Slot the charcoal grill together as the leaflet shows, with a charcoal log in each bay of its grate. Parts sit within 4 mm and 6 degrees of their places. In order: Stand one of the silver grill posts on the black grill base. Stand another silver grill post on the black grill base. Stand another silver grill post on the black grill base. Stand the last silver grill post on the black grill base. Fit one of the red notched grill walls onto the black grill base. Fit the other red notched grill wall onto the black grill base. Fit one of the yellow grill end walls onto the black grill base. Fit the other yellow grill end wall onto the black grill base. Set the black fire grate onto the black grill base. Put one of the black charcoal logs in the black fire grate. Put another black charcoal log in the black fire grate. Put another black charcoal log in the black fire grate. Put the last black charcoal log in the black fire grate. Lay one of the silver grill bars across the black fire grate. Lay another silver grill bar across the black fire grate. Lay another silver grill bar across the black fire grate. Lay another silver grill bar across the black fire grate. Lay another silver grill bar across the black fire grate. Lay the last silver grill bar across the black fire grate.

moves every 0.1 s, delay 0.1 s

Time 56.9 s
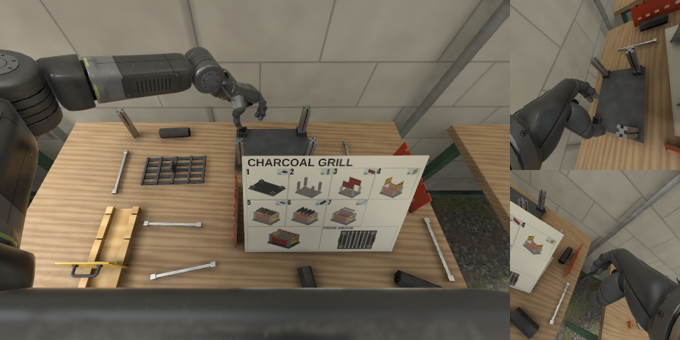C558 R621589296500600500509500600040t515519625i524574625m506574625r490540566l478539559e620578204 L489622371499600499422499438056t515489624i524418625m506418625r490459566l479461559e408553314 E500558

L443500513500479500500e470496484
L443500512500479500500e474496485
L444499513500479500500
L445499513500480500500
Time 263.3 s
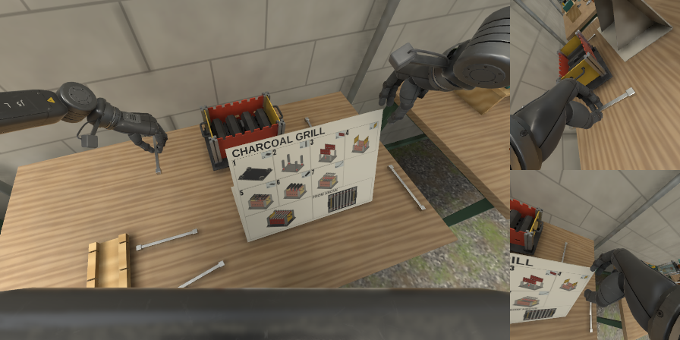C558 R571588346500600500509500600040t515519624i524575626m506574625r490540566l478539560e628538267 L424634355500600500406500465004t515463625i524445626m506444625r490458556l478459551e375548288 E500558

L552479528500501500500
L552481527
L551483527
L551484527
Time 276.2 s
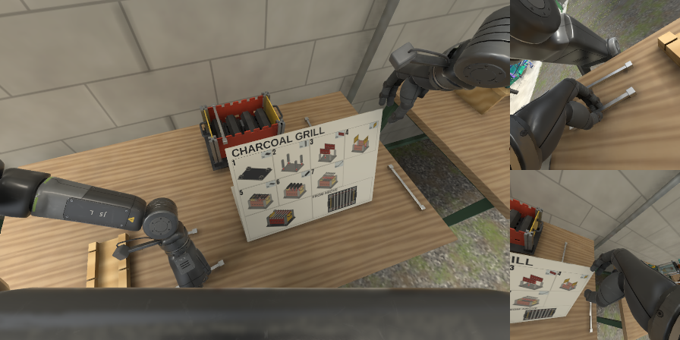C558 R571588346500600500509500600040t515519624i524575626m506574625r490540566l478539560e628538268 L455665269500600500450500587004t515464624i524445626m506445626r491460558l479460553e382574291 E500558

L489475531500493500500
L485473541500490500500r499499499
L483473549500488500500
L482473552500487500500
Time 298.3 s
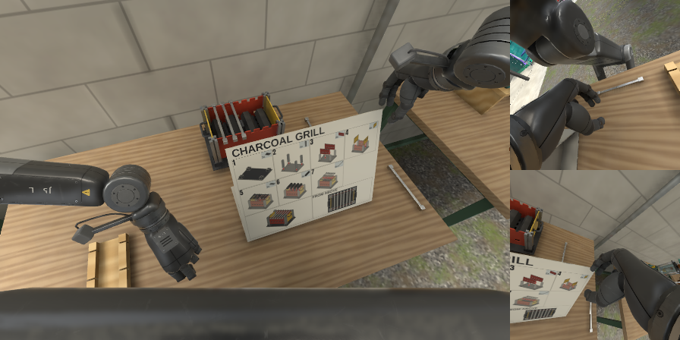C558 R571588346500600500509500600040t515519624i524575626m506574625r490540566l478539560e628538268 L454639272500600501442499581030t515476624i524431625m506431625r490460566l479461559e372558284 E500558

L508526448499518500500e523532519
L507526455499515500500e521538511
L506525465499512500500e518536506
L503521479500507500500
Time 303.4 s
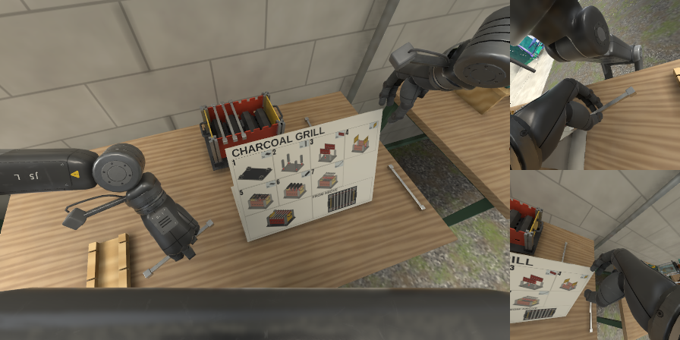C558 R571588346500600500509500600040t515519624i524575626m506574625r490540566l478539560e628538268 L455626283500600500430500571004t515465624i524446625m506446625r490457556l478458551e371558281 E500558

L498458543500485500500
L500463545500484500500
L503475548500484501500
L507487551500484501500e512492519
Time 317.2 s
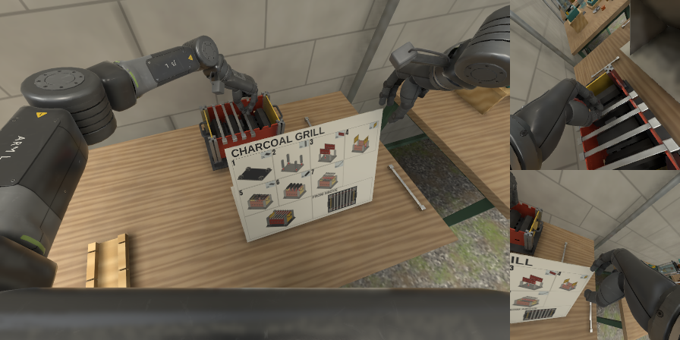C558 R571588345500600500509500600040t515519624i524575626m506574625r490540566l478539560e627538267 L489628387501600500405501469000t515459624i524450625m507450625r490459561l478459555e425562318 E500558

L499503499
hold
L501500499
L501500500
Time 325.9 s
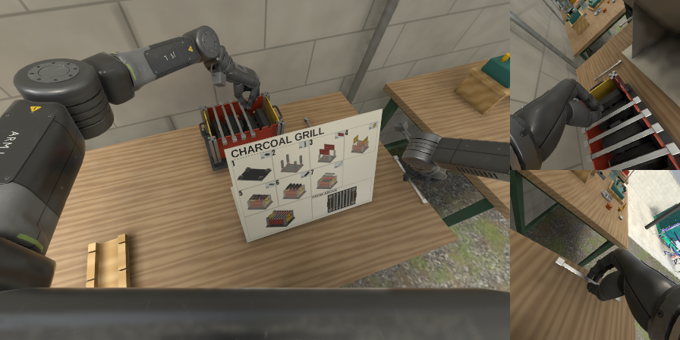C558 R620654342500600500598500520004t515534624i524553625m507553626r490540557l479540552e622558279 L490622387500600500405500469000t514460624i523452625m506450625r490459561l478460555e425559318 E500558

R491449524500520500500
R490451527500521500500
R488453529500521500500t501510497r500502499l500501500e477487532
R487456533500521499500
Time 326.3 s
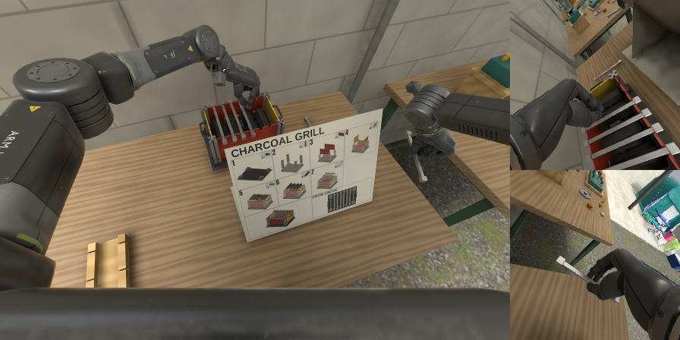C558 R617635351500600500600500493004t516534625i524553625m507553626r490541557l478541551e618553285 L490622387500600500405500469000t514460624i523452625m506450625r490459561l478460555e425559318 E500558

R487462535500520499500
R487470533500518500500
R488478529500515500500
R491485521500510500500
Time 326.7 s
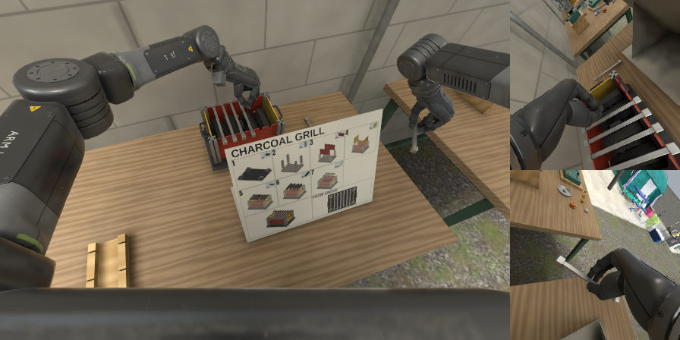C558 R613620364500600500594500466004t516535625i525554625m507553626r490543556l478542551e606549299 L490622387500600500405500469000t514460624i523452625m506450625r490459561l478460555e425559318 E500558

R494492512500506500500
R498496505
R499498501501501499500
R499498499
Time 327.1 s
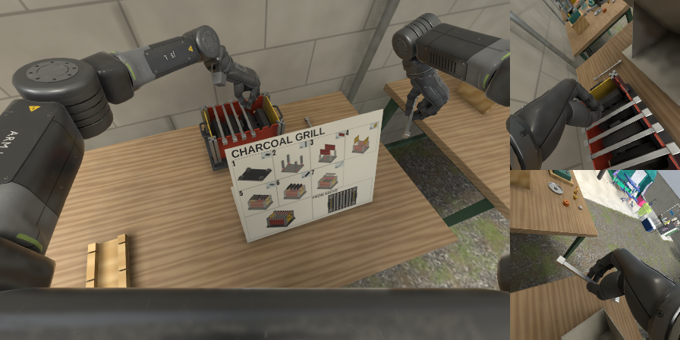C558 R610616371500600500590500456004t516535625i525554625m507553626r490543556l478542551e598550305 L491622387500600500405500469000t514460624i523452625m506450625r490459561l478460555e425558318 E500558

hold
hold
hold
B499498505
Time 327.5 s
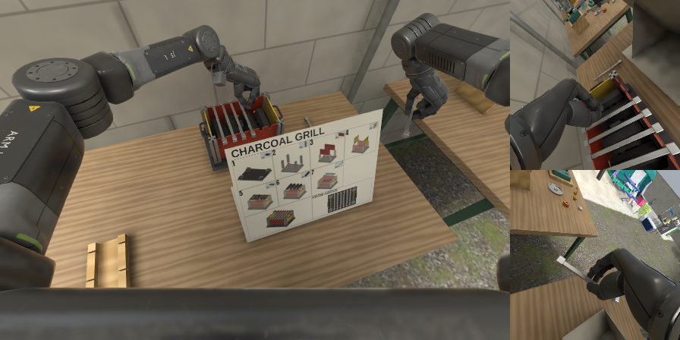C558 R610616371500600501590500456004t516535625i525554625m507553626r490543556l478542551e597550305 L491622387500600500405500469000t514460624i523452625m506450625r490459561l478460555e425558318 E500558

B497494514
Lt500496498 B496490525
L500498498 B494486535
B492482544
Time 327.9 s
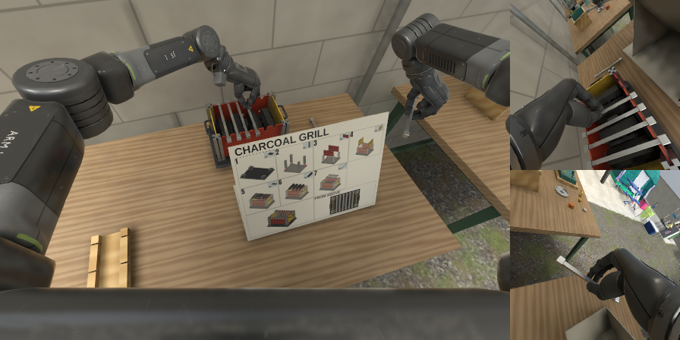C558 R611616371501600501590500456004t516535625i525554625m507553626r490543556l478542551e598550304 L491622387501600500405501469000t514460624i523452625m506450625r490459561l478460555e426558319 E500558

B491479552
B490476560
B489474566
B488471571
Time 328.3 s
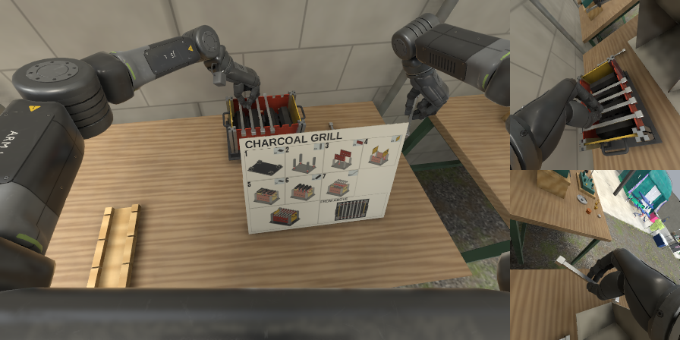C558 R611616371500600501590500456004t516535625i525554625m507553626r490543556l478542551e598550303 L491622387500600500405500469000t514460624i523452625m506450625r490459561l478460555e426558320 E500558

B488469576
B488468578
B487468580
Ri499496499m499494497 B487468579
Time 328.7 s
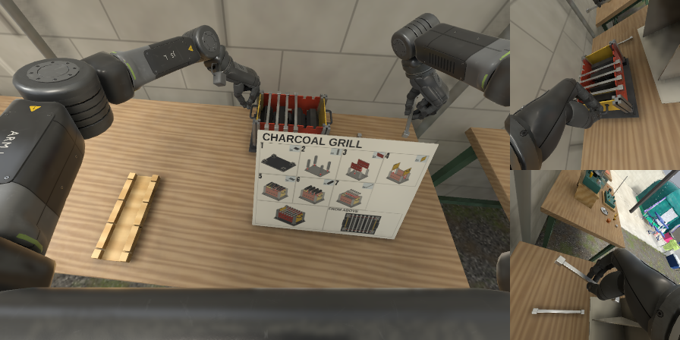C558 R610616371500600501590500456004t516535625i525554625m507553626r490543556l478542551e598550303 L491622387500600500405501469000t514460624i523452625m506450625r490459561l478460555e426559321 E500558

B487468578
B488469575
B488470573
B489473567
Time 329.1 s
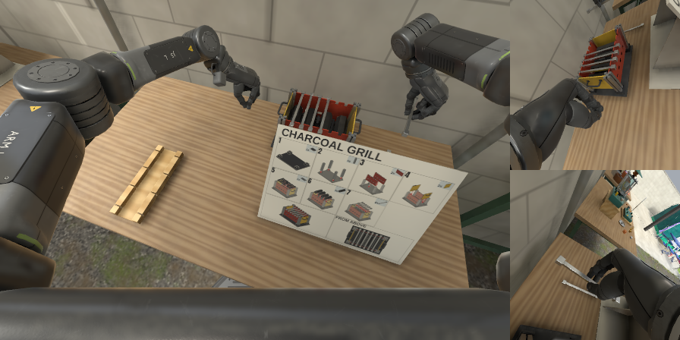C558 R610616371500600500590500456004t516535625i525554626m506553626r490543556l478542551e598550304 L491622387501600500405501469000t514460624i523452625m506450625r490459561l478460555e426559321 E500558

B490476561
B491479553
B492481545
B494485536
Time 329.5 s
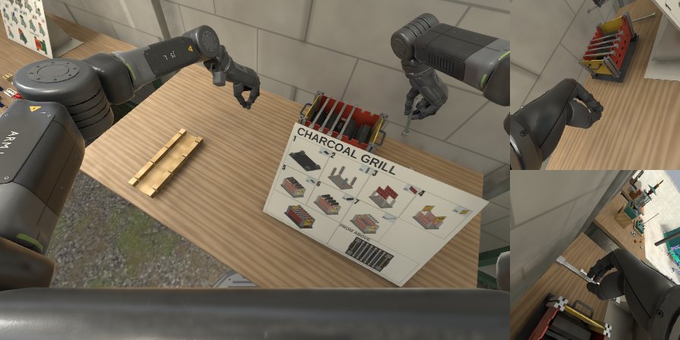C558 R610616371500600500590500456004t516535625i525554626m506553626r490543556l478542551e597550305 L490622387500600500405501469000t514460624i523452625m506450625r490459561l478460555e426559320 E500558

B496489527
B497494517
hold
hold
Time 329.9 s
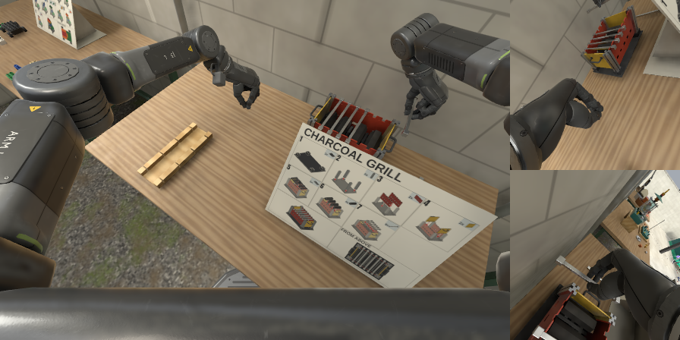C558 R610617371500600500590500456004t516535625i525554626m506553626r490543556l478542551e597550306 L490622387500600500405500469000t514460624i523452625m506450625r490459561l478460555e425559318 E500558

hold
Lt501495499
hold
hold
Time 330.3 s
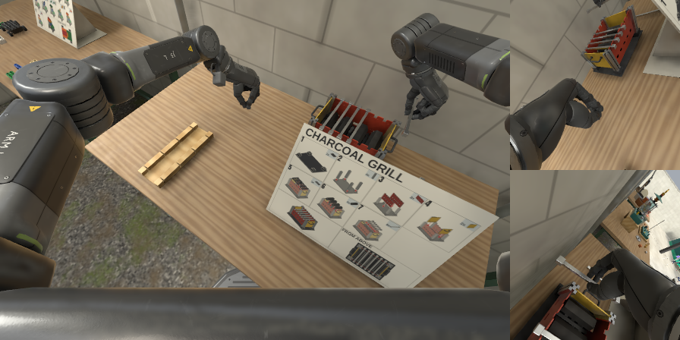C558 R610616371501600501590500456004t516535625i525554626m506553626r490543556l478542551e598550305 L491622387501600500405501469000t514460624i523452625m506450625r490459561l478460555e426559318 E500558

hold
hold
hold
R498498499
R496498499
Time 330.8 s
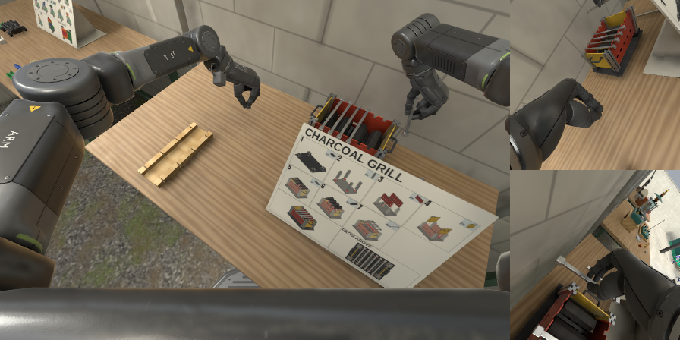C558 R610616371500600501590500456004t516535625i525554626m506553626r490543556l478542551e597550305 L491622387500600500405500469000t514460624i523452625m506450625r490459561l478460555e425559318 E500558

R488498499500502500500
R477499499500504500500
R463501498500506500500
R454504497500508500500
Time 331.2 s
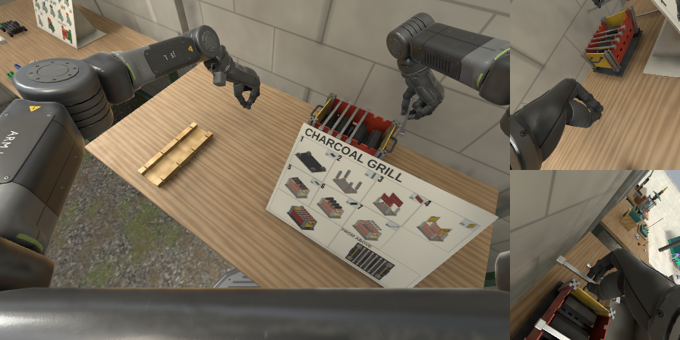C558 R606616371500600501589500454004t516535625i525554626m506553626r490543556l478542551e596550307 L490622387500600500405500469000t514460624i523452625m506450625r490459561l478460555e425559318 E500558

R454508497500509500500
R460512497500508500500
R472516497500506500500
R484517498e486509505
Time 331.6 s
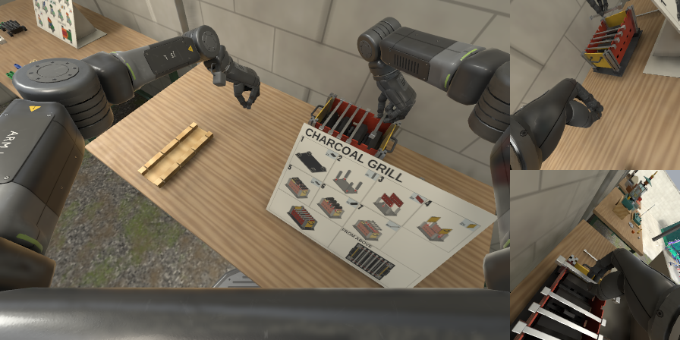C558 R590620371501600500583500444004t516535625i525554626m506553626r490543556l478542551e588554311 L491622387500600500405500469000t514460624i523452625m506450625r490459561l478460555e426559318 E500558

R494515498e490507505
R499512499
R500507499
R499502499
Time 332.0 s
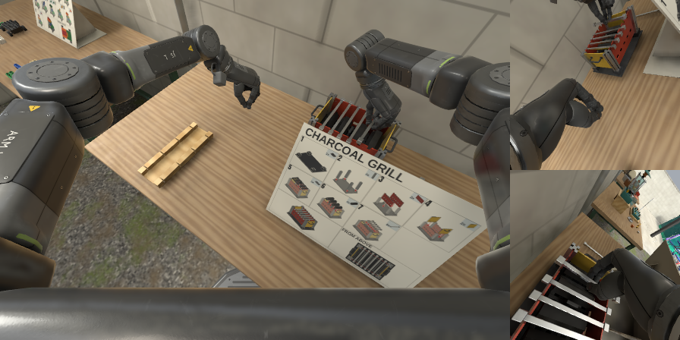C558 R586626370501600500581500442004t516535625i525554626m506553626r490543556l478542551e585557312 L491622387500600500405500469000t514460624i523452625m506450625r490459561l478460555e425558318 E500558

hold
R499499498
hold
hold
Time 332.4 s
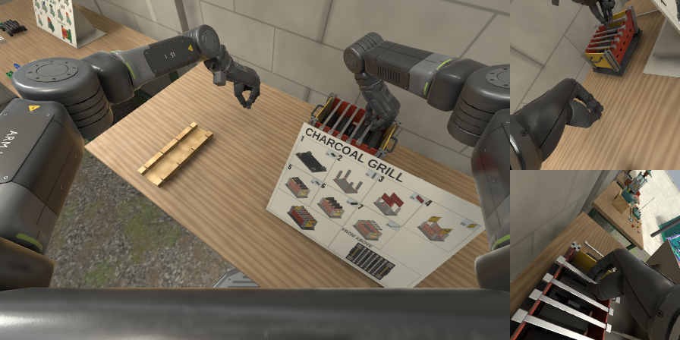C558 R586628370501600500582500442004t516535625i525554626m506553626r490543556l478542551e584557312 L491622387500600500405500469000t514460624i523452625m506450625r490459561l478460555e425558318 E500558

hold
R499498499
hold
R499498499500500501500
R499498500499499501500
R499497500498497501500
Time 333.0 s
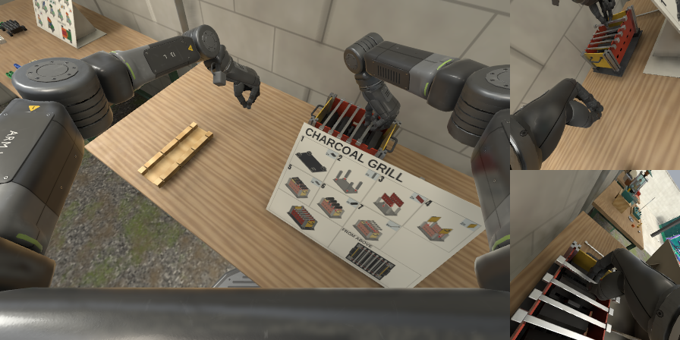C558 R586628370500600500582500442004t516535625i525554626m506553626r490543556l478542551e584558312 L491622387500600500405500469000t514460624i523452625m506450625r490459561l478460555e426558318 E500558

R498497500498497501500 Lt500496499
R499497500499498501500
R499498499
hold
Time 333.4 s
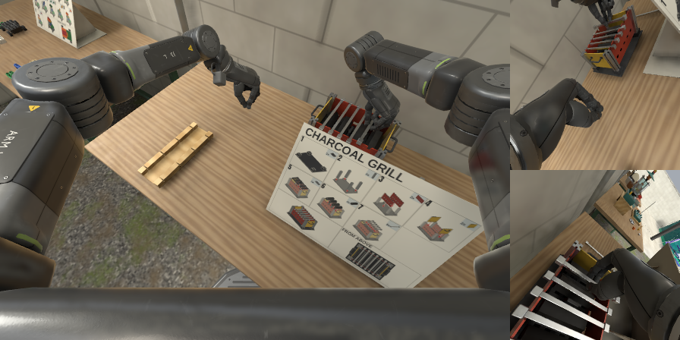C558 R586627371498600498583500445004t516535625i525554626m506553626r490543556l478542551e583558312 L491622387500600500405500469000t514460624i523452625m506450625r490459561l478460555e426558318 E500558

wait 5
R500498498 Lt501496499
hold
hold
hold
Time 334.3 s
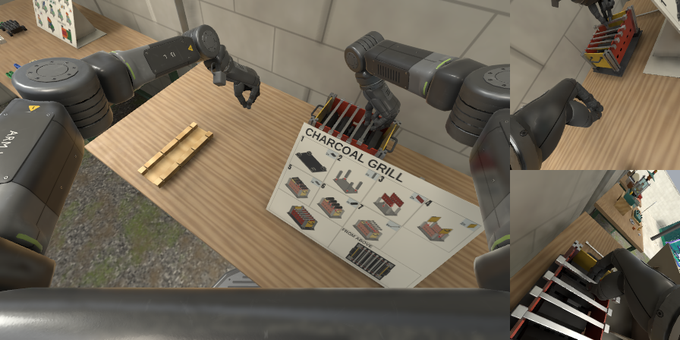C558 R586627371498600498584500445004t516535625i525554626m506553626r490543556l478542551e584557312 L491622387500600500405500469000t514460624i523452625m506450625r490459561l478460555e426558318 E500558

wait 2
R499500498501499500500
R499501498
R500504498
R499506499
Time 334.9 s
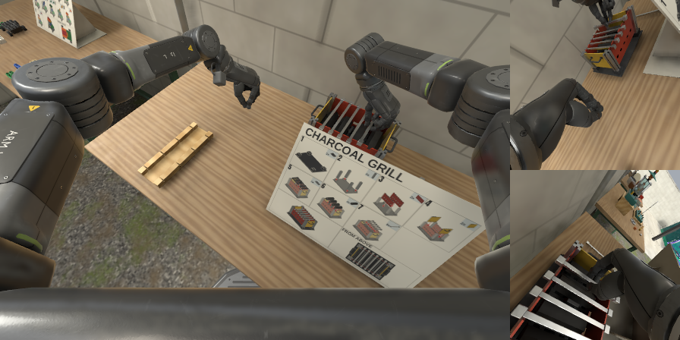C558 R586628371498600499584501446004t516535625i525554626m506553626r490543556l478542551e585558312 L491622387500600500405500469000t514460624i523452625m506450625r490459561l478460555e426558318 E500558

R499507499
R499506499
R499505498
hold
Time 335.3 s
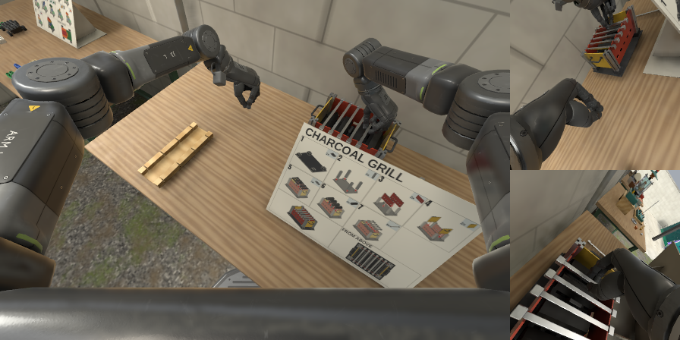C558 R586631371498600499584501446004t516535625i525554626m506553626r490543556l478542551e584559312 L491622387500600500405500469000t514460624i523452625m506450625r490459561l478460555e426558318 E500558

hold
hold
Rt501508498m500496498
R500495499t500503499i499499499m500499499
R501488499500499499500t500499500i500501500m500501500
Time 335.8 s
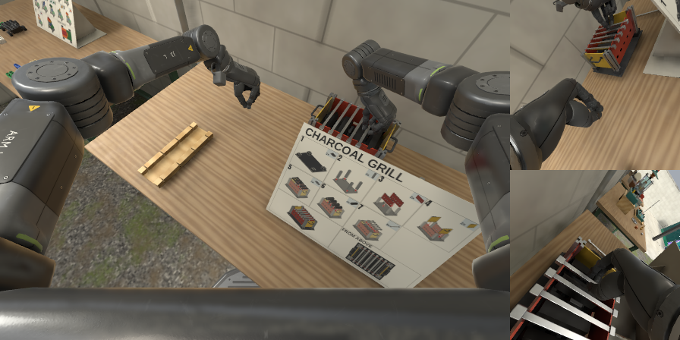C558 R586632371498600499584501446004t516534625i525554626m507553626r490543556l478542551e583560312 L491622387500600500405500469000t514460624i523452625m506450625r490459561l478460555e425558318 E500558

R502481499500497499500t500499500i500502500m500501500
R506477500500494500500t500498500i500502500m500502500
R511476501500490500500t500496500i500507500m500507500r500499502l500499501
R518480502500486500500t500491500i500511500m500512500r500497503l500500503
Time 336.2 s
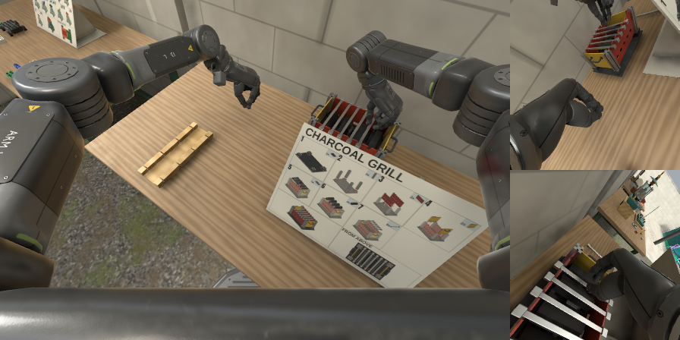C558 R588625371499600499587500451008t516533625i524556626m507555626r490543556l478542551e586557311 L491622387500600500405501469000t514460624i523452625m506450625r490459561l478460555e426558318 E500558

R522486503500482500500t499490500i500512500m500513500r500498506l500499503e518485491
R524490503500480500500t499494500i499508500r500499504l501498506
R525490504500479500500t500498500r500500503
R525491503500479500500r500500502l500500503
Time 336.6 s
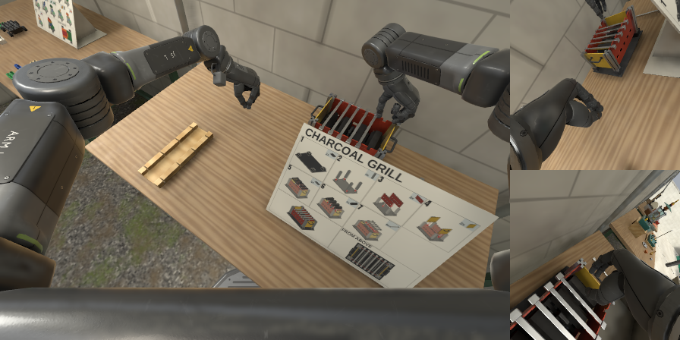C558 R596621373499600498596500473030t515524625i524568626m507569626r490540561l478540556e593551308 L491622387500600500405500469000t514460624i523452625m506450625r490459561l478460555e426559318 E500558

R525491503501479500500t500501500r500500502l500500502
R525492503501480500500r500500502
R525491504501480500500r500500502
R525491504500479499500r500500502l501500501
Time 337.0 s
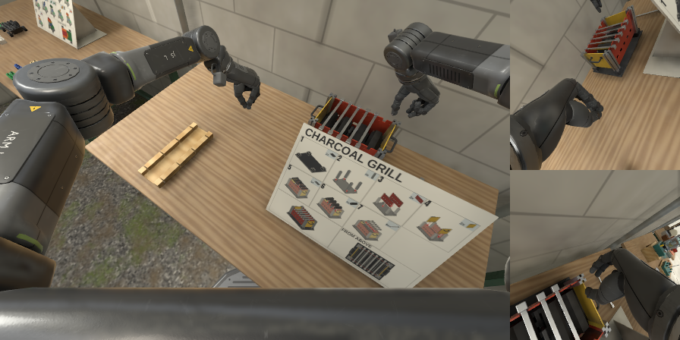C558 R607618375499600498600501501030t515524625i523569626m507569626r490540564l478539559e602548302 L491622387500600500405500469000t514460624i523452625m506450625r490459561l478460555e425559318 E500558

R525491504500479499500r500500502
R525491503501479500500
R525491502501479500500
R523491499501479500500e517494480
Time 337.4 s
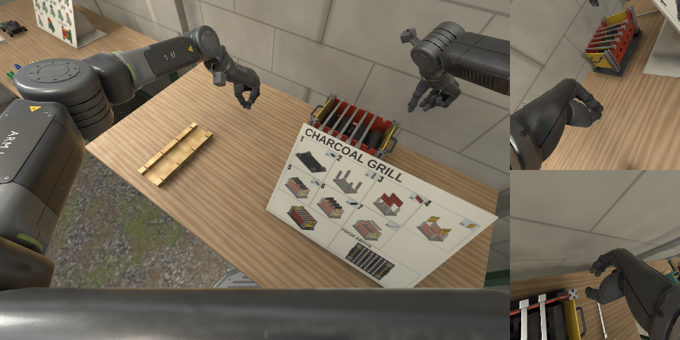C558 R617615376500600498595500530030t515524625i523569626m507569626r490540566l479539560e610547295 L490622387500600500405500469000t514460624i523452625m506450625r490459561l478460555e425559318 E500558

R522491495500480500500
R520490489500479500500
R519490485500479500500
R517490482501479500500
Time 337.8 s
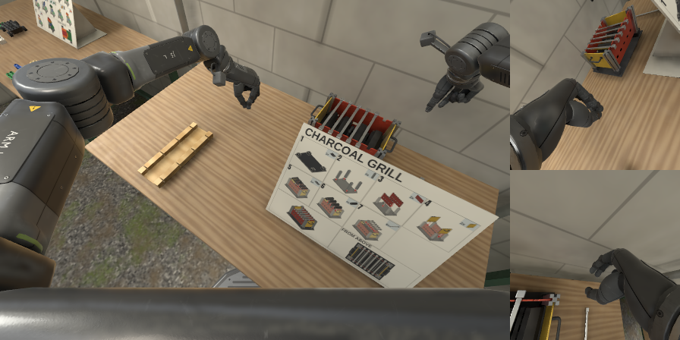C558 R626612374501600498583500556030t515524625i523569626m507569626r490540566l479539560e618545286 L490622387500600500405500469000t514460624i523452625m506450625r490459561l478460555e425559318 E500558

R516491480501480500500
R514493479501480500500
R512496480500479500500
R507502481500479500500
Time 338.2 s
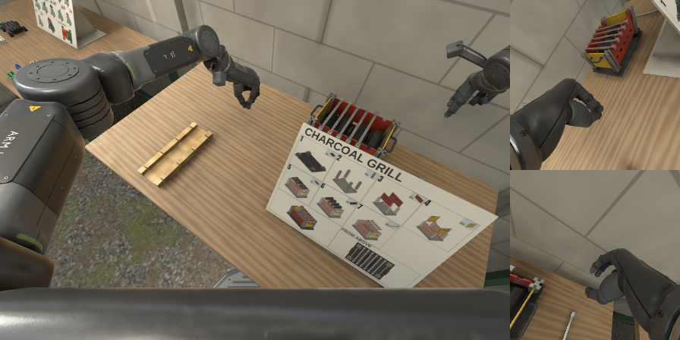C558 R632609367501600500564500577030t515524625i523569626m507569626r490540566l479539560e626545272 L490622387500600500405500469000t514460624i523452625m506450625r490459561l478460555e425559318 E500558

R502509481500479500500
R497515480500479500500
R495517481500479501500
R494519481500479501500
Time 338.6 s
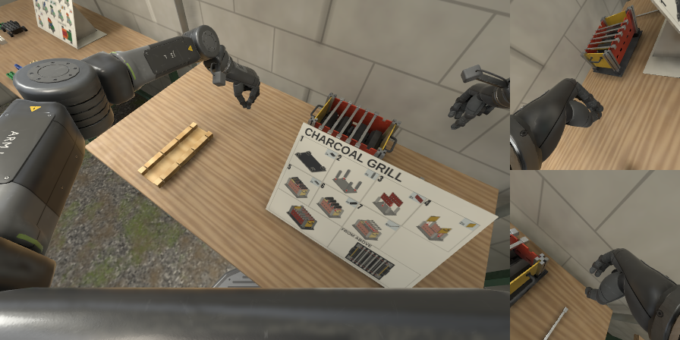C558 R633613360501600500539500592030t515524625i523569626m507569626r490540566l479539560e630547262 L490622387500600500405500469000t514460624i523452625m506450625r490459561l478460555e425559318 E500558

R495519482500480500500
R494519481500479500500
R494519481500479500500
R494519481500479500500
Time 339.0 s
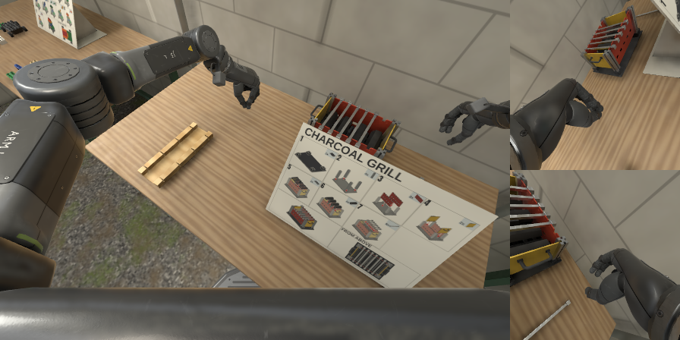C558 R631621353501600500512500599030t515524625i523569626m507569626r490540566l479539560e631550255 L490622387500600500405500469000t514460624i523452625m506450625r490459561l478460555e425559318 E500558

R494519481500479500500
R494519482500479500500
R494519482500479500500
R494519481500479500500
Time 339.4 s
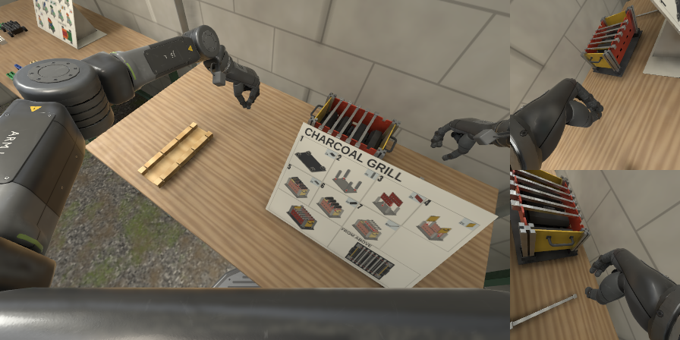C558 R629630346501600500484500599030t515524625i523569626m507569626r490540566l479539560e632551251 L490622387500600500405500469000t514460624i523452625m506450625r490459561l478460555e425559318 E500558

R494519481501479500500
R494519482501479500500
R494518482500478500500
R493519482500478500500
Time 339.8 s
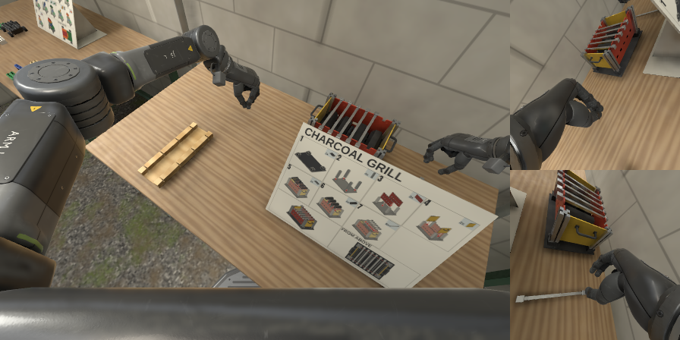C558 R627638339501600500457500590030t515524625i523569626m507569626r490540566l479539560e632553250 L490622387500600500405500469000t514460624i523452625m506450625r490459561l478460555e425559318 E500558

R494519482500479501500
R494519482500479501500e498504511
R494519483500480500500
R495519485500483499500
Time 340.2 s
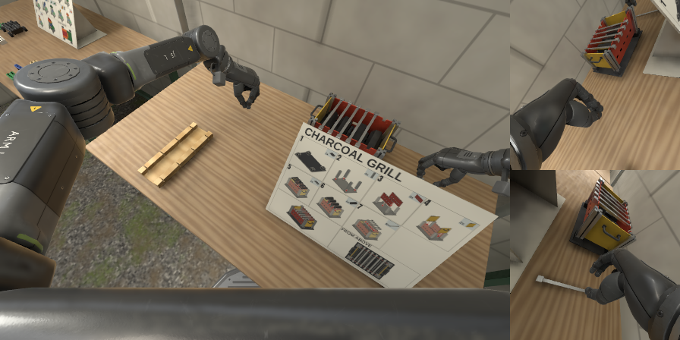C558 R625646332500600500433500574030t515524625i523569626m507569626r490540566l479539560e632555253 L490622387500600500405500469000t514460624i523452625m506450625r490459561l478460555e425559318 E500558

R496520488500487500500
R497518492500491500500
R498515496500495500500
R499509498
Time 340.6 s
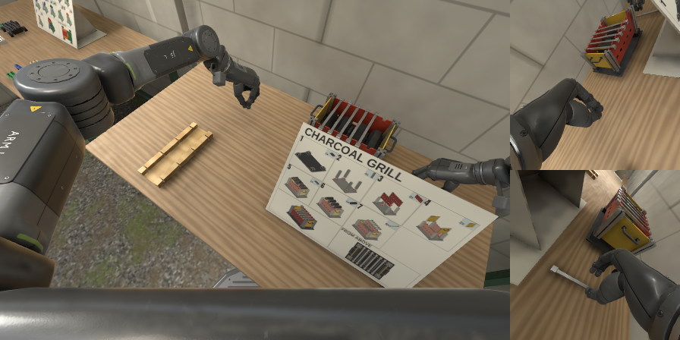C558 R624654329500600500422500562030t515524625i523569626m507569626r490540566l479539560e630558257 L490622387500600500405500469000t514460624i523452625m506450625r490459561l478460555e425559318 E500558

R499504499
hold
hold
hold
R499500499t500506500i500494500m500493500e499503498
